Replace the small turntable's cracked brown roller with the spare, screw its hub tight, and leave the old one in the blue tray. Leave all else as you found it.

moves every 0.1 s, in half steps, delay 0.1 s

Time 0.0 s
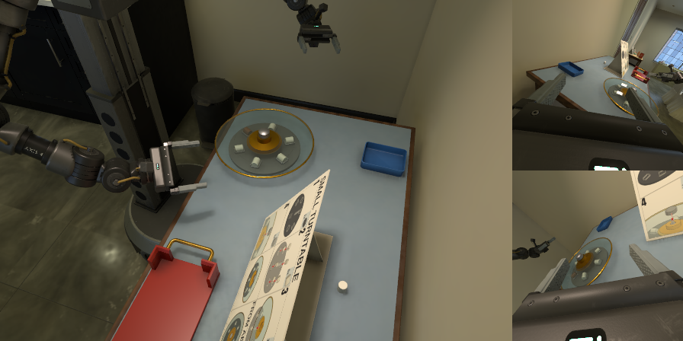C548 R460681419595514528521540411110e344629405 L552673543514507401402488486110e492617622

hold
B500500497
B500500487
B500500474
R499500499 L500500497 B500500460
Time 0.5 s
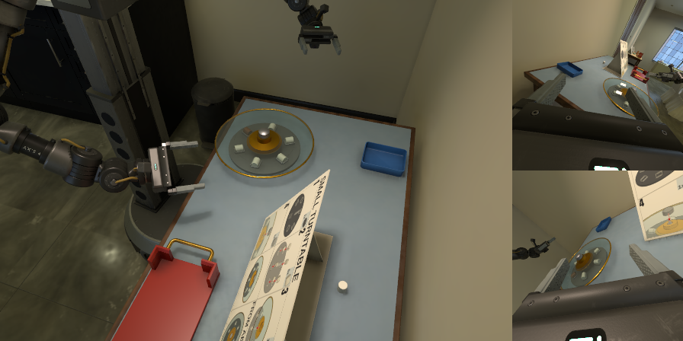C548 R458681418596514526519540410110e342629405 L553673540511507401401488488110e494617620

B500500449
R497500497 L500498494 B500500438
B500500431
B500500424
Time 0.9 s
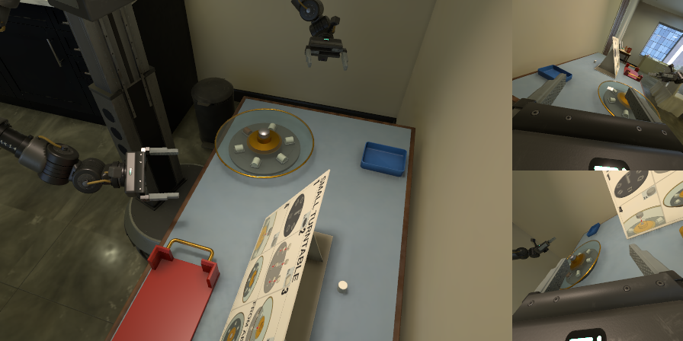C548 R442681410598514511505540409110e328629414 L554673515496507400401488503110e507617606

B500500421
L499500499 B500500419
B500500419
B500500422
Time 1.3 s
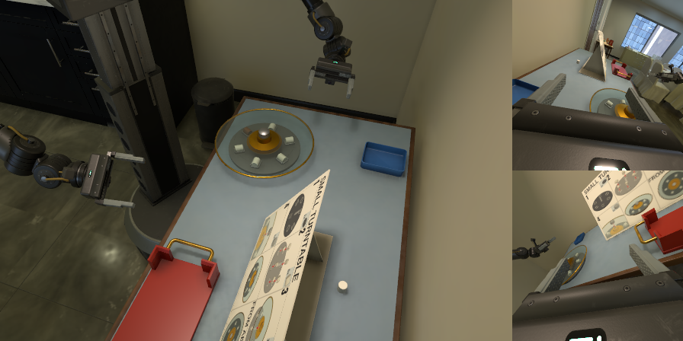C548 R416681403598514489484540410110e307629432 L550673480474507404404488525110e524617580

B500500429
B500500436
L501500501 B500500446
L503500503 B500500457
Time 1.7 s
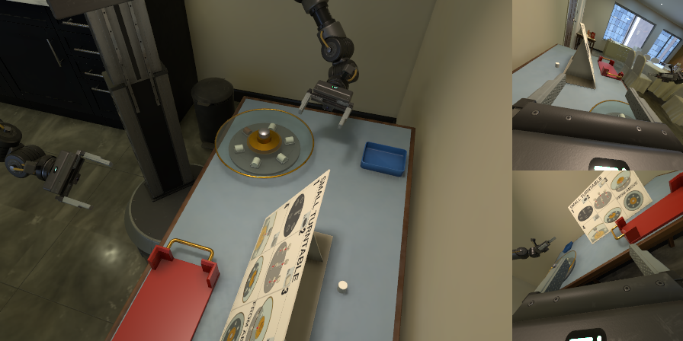C548 R393681401594514470467540415110e291629453 L539673450455507411411488544110e534617552

B500500469
L501500504 B500500482
R503500500 B503500493
L501500504 B512500500
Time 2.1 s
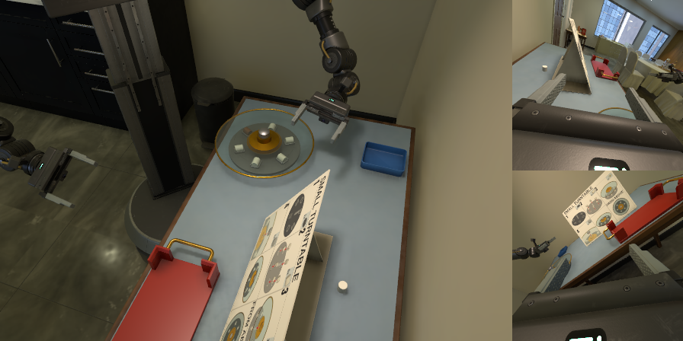C548 R384681402592514462460540418110e285629464 L534673440448507415415488551110e537617538

B525500501
B540500501
B552500501
B559500500
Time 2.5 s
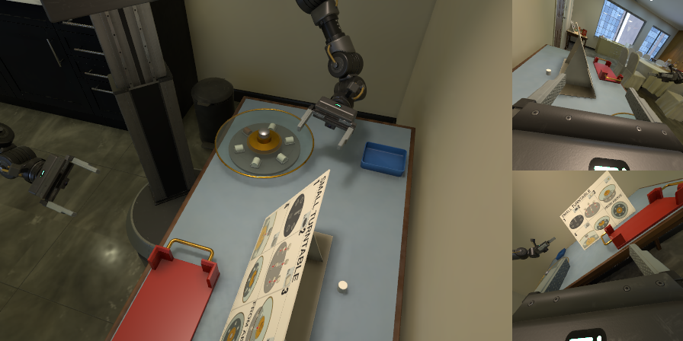C548 R389681392592513462460540417110e289629455 L539672430449507414414489550110e541617531

B563500500
B564500500
B560500500
B553500500
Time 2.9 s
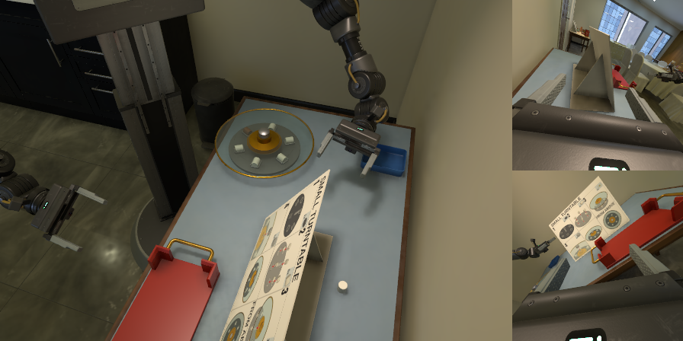C548 R401681368592514462460540418110e300629432 L550673406449507415414488550110e552617508

B542500500
B529500500
B514500500
hold
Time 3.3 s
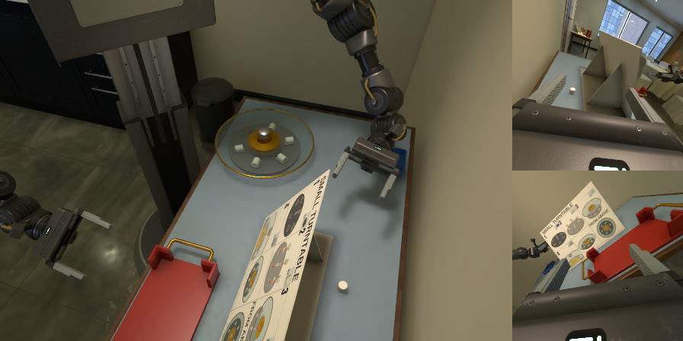C548 R408682353592514462460541418110e308629415 L557674391448507415415488551110e560617491

hold
hold
hold
hold
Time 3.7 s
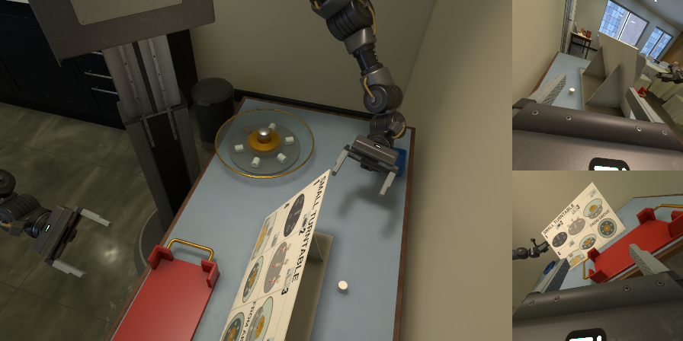C548 R407681354592514462460540418110e308629415 L557673392449507414414488550110e560617491

R501504499 L501504499
R500510503e500512500 L499510501e500512500
R499526504e500526500 L497524503e500526500
R499542501e500540500 L499542501e499542499
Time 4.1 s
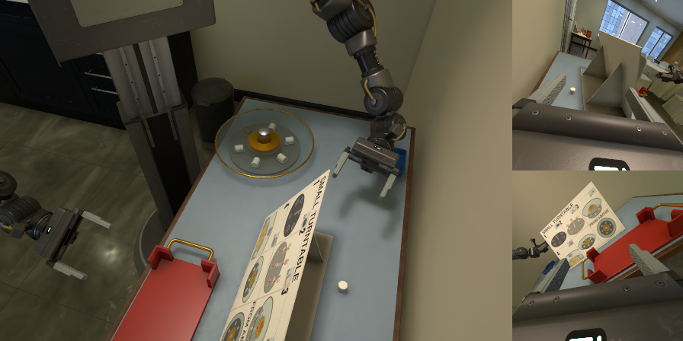C548 R407683354592514462460540418110e308630415 L557674392449507415414488550110e560618491

R500554497e504548499 L501556499e497550494
R500556497e504552499 L501556499e497552494
R500552500e503550500 L501552499e499550496
R499546501e500546500 L500544500e500546500
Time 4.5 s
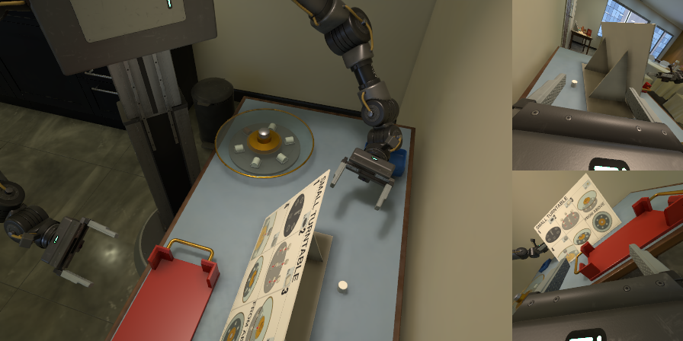C548 R407694354592514462460540418110e309641415 L557686392449507415414488550110e559629490

R500546503e500546500 L499546501e500546500
R500544500e500546500 L500544500e500544500
R500544500e499544501 L500544500e501544501
R500544500e499544501 L500544497e500544500
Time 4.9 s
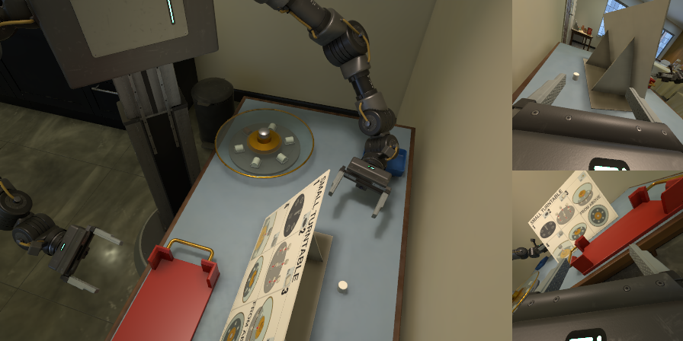C548 R407702354592514462460540418110e309648415 L557694392449507415414488550110e559636490

R500540500e497542500 L500540500e501542504
R500526500e493536502 L500528500e504536510
hold
hold
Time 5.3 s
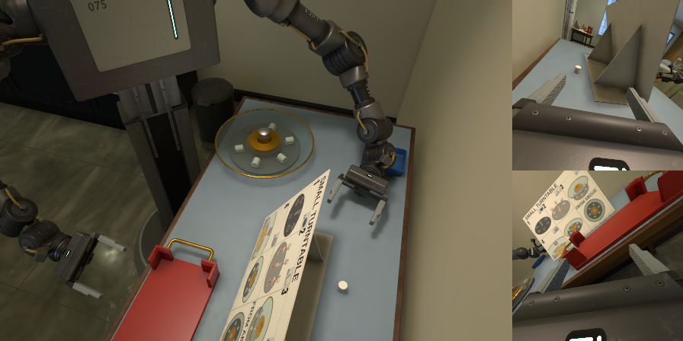C548 R407709354592514462460540418110e308656415 L557701392449507414414488550110e559644490

R500500500
hold
hold
L495500479506500494500
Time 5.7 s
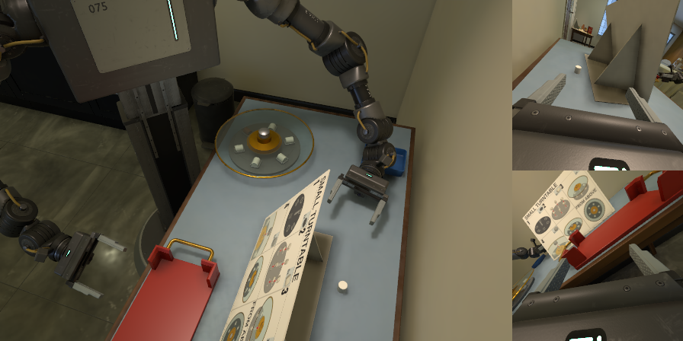C548 R407709354592514462460540418110e308657415 L557700392449507415414488550110e560645491

L491502452512502487460
L487502424521502481460
L485508408525502477460
L485510403528502474460
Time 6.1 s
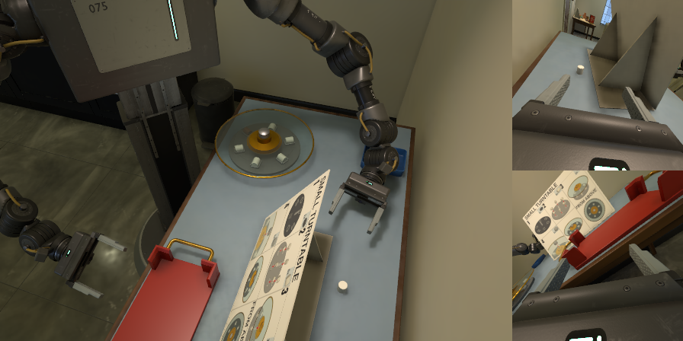C548 R407709354592514462460540418110e308657415 L555701379449522417414492550081e563641483

L485514403528502474460
L485518406528502474472
L485520408526502475500
L489518422524502478500
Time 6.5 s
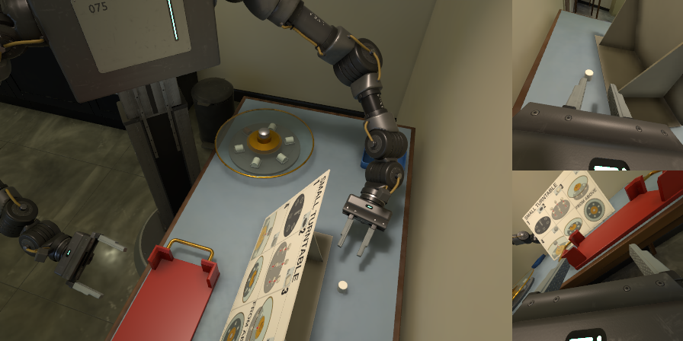C548 R407709354592514462460540418110e308657415 L552704363453542423414497551040e564639470

L492514439518500484500
L497510469510500490500
hold
L501500501501500499500
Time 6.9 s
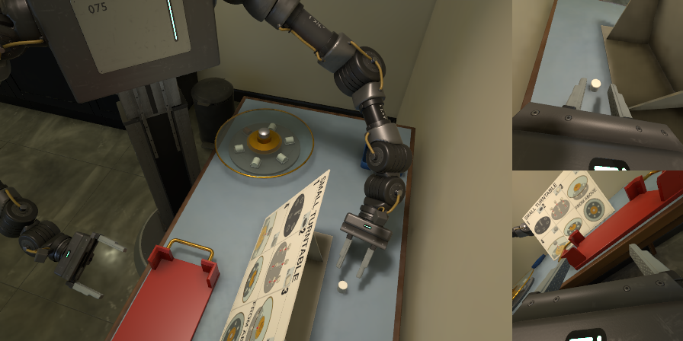C548 R407709354592514462460540418110e308657415 L551707353457554428414500551039e563636456

hold
hold
R499500499 L491516486
L484530473
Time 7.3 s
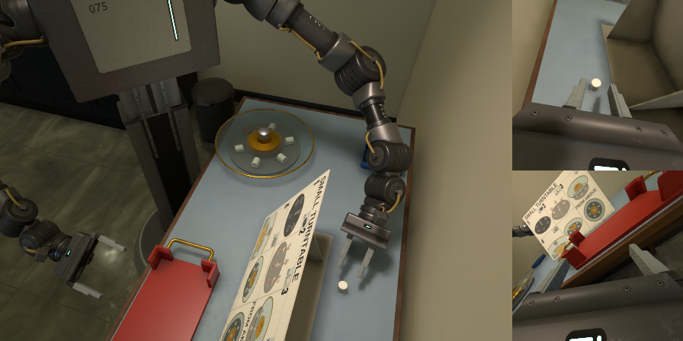C548 R407709354592514462460540418110e308657415 L551706353457555428414500551039e563636456

L481540474
L490540482
L496536493
L499526499
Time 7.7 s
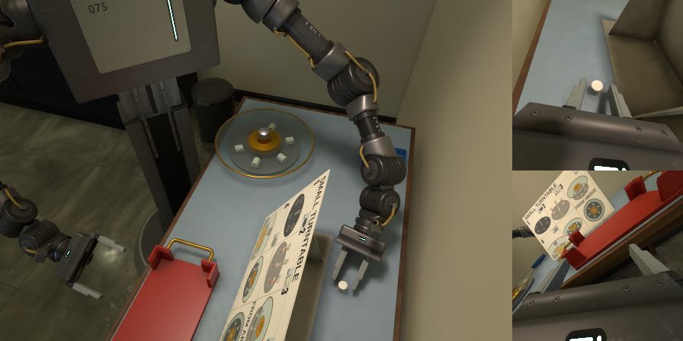C548 R407709354592514462460540418110e308657415 L548714348457554428414500551039e558639449

L500516500
L500510500
hold
hold
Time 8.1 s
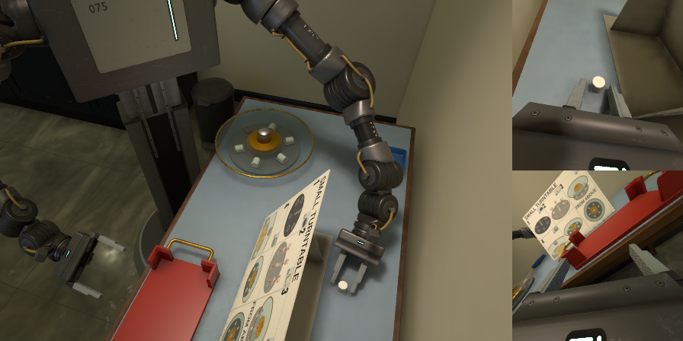C548 R407709354592514462460540418110e308657415 L548717348457554428414500551039e555641447

hold
L500500500500500500473
hold
hold
hold
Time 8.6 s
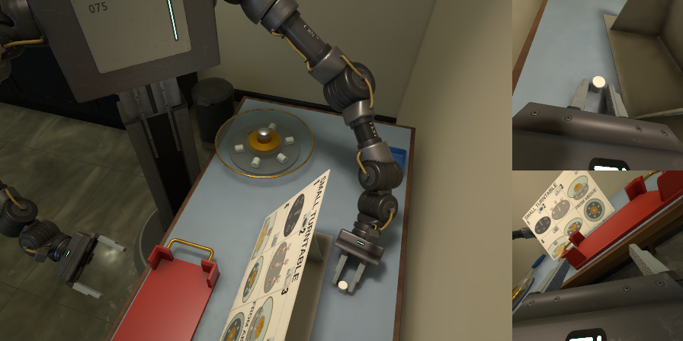C548 R407709354592514462460540418110e308657415 L548717348457555428414500551024e555641446

hold
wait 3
L501482501
L502464507500498500500
L503444531
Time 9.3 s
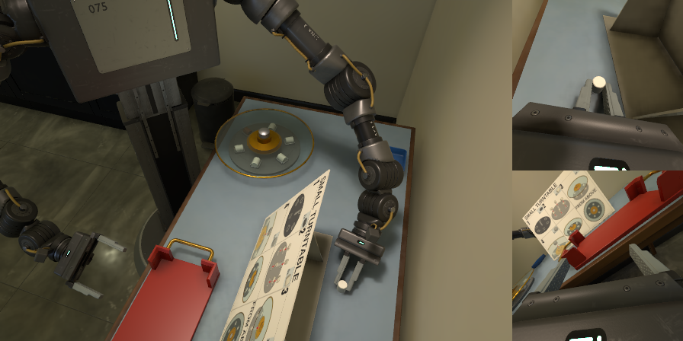C548 R407709354592514462460540418110e308657415 L548714348458555428414500551021e557640449

L504438562500496500500
L509444592499494501500
L508462607499492501500
L508478616499492501500
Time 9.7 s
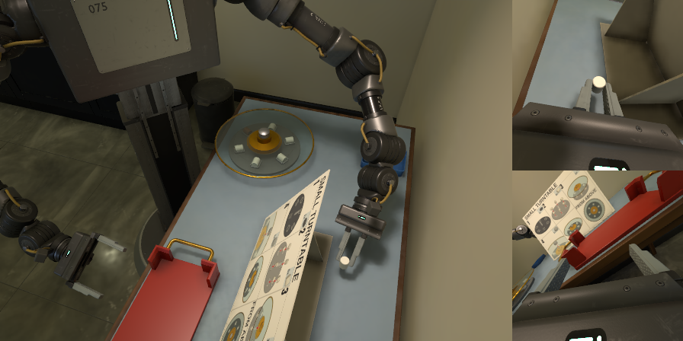C548 R407709354592514462460540418110e308657415 L549705361460555426412500547021e565636464

L508486619499492501500
L509490620500492503500
L508492619499492501500
L509494620500490500500
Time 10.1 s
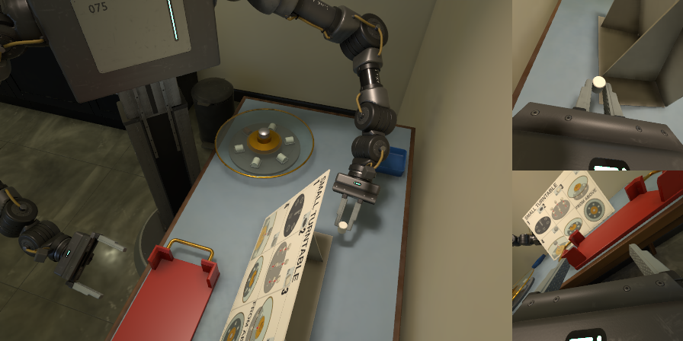C548 R407709354592514462460540418110e308657415 L551701386465555424409500542021e570628493

L508496621500490500500
L509496620500492500500
L508498621499492501500
L509502620499492501500
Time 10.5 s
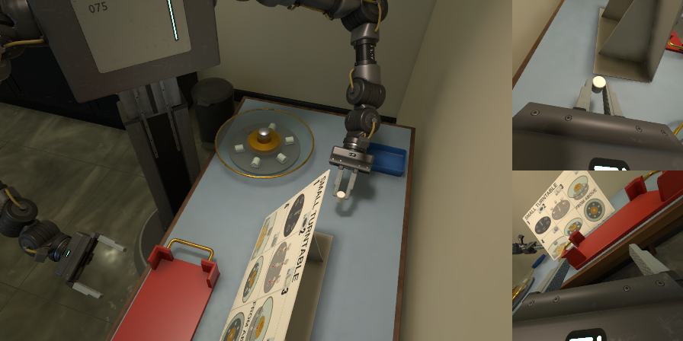C548 R407709354592514462460540418110e308657415 L553700407470555422407500536021e571620506

L509508620500490500500
L509518617500490500500
L508532610500492500500
L507558585500494500500
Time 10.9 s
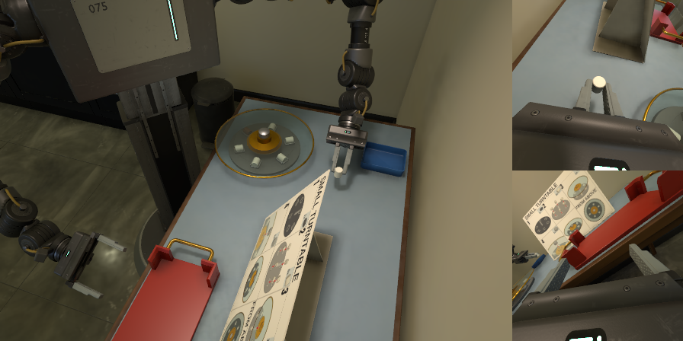C548 R407709354592514462460540418110e308657415 L555703433475555420405500530021e571608518

L504576551500494500500
L500570523
L502546507500498500500
L500524500
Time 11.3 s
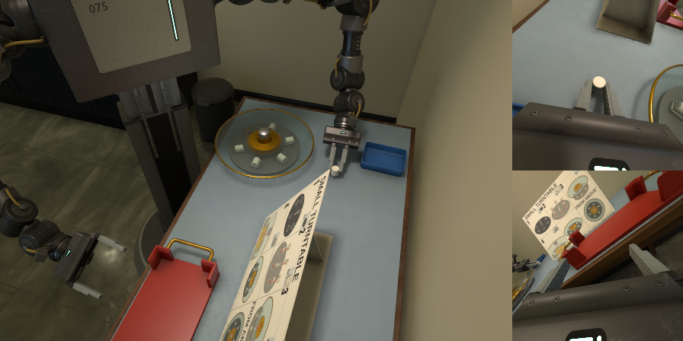C548 R407709354592514462460540418110e308657415 L555715440477554419404500527021e568616519

L499512499500500500513
hold
hold
hold
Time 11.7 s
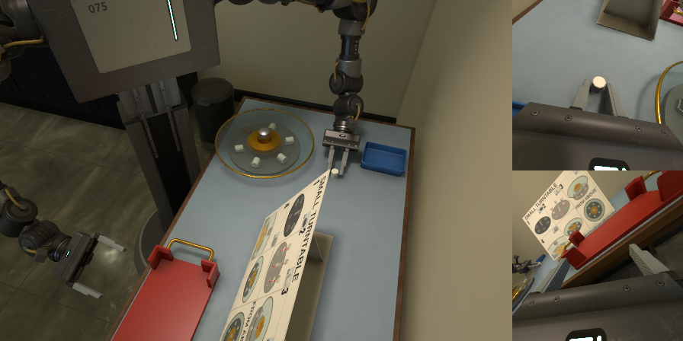C548 R407709354592514462460540418110e308657415 L555717439477554419404500527034e567619519

hold
hold
R509492508497494506500 L500484500
R519484515493488513460 L499466499
R529474522491482521460 L487446488501504499500
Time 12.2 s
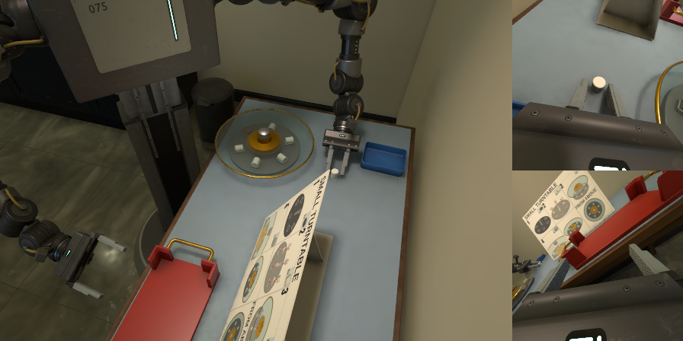C548 R408709354592515463460539417110e308656415 L555716439477554419404500527034e567618519

R533470529489480526460 L468440472503508500518
R535466530488478527463 L442450450506520497500
R536468532486476526500 L421470438508530497500
R535468530485476527500 L412484430511536494500
